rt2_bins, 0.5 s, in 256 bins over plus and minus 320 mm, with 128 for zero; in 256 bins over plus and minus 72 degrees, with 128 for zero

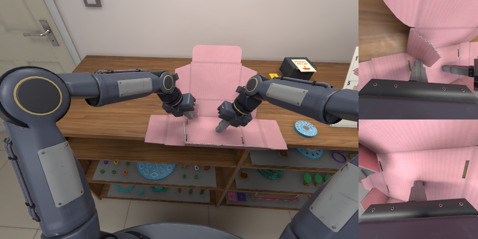R 491 -122 16, 0 41 -91, 2 -91 -41, 0. L 533 -6 38, 21 -46 -86, -21 -88 42, 0. Base. Camera 50 5 548, 67 5 -74, 7 -100 0

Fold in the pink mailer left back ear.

0 128 128 128 128 128 128 255 131 150 149 118 130 122 162 128 128 128
